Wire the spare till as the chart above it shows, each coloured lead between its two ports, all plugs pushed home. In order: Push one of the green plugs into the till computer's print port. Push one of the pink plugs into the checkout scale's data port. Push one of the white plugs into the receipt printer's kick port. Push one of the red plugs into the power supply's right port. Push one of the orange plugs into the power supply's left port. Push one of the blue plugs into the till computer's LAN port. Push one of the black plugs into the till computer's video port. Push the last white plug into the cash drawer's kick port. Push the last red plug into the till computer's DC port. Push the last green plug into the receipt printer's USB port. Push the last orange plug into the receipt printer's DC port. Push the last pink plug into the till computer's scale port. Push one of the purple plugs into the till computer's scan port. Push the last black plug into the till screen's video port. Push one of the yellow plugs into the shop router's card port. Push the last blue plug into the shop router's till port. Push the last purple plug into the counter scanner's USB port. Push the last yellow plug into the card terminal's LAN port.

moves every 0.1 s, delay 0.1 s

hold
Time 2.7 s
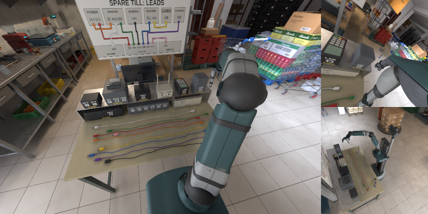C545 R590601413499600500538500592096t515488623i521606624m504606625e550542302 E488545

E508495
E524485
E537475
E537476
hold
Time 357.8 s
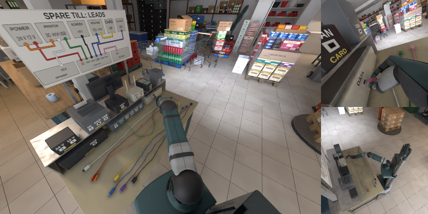C542 R484677480432546556568513572000t511535624i516560625m506538570e512601357 E472542

R497500503
R496500502
R495500502500499500500
R494500501
R493501501
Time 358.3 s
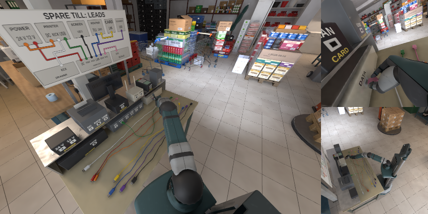C542 R482677481431546556568514572000t509535624i516560625m506538570e511603357 E472542

R493501501
R493501501
hold
R493501500
hold
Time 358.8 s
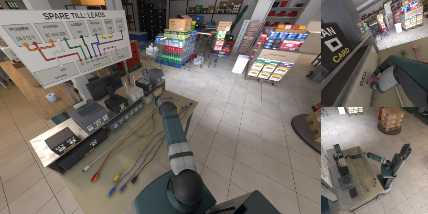C542 R481677481431546556568514572000t508537623i516561625m506538570e510603357 E472542

hold
hold
R494502501
R496502500499500501500
R498501500497501502500
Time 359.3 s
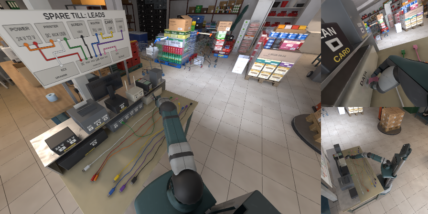C542 R481677481431546556568514572000t508537623i516561625m506538570e510603357 E472542

R498501500496502502500
R497500500495502503500
R497500500494502503500
R496500500495502503500
R496501500497501502500
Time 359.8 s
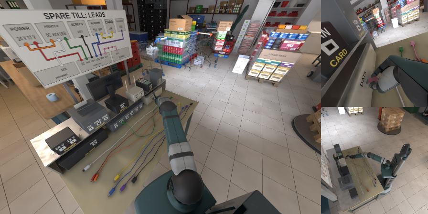C542 R482677481431547554569523568000t508537623i516561625m506538570e511602357 E472542

hold
hold
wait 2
R497500501499500500500
hold
R496501502498500501500
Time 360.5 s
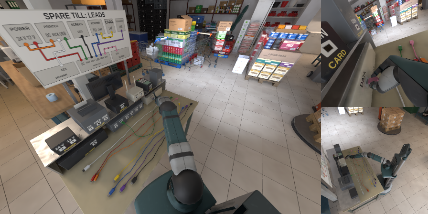C542 R482677481431548554570526567000t508537623i516561625m506538570e510602357 E472542

R496501502498501501500
hold
hold
hold
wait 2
R496502500503500501500
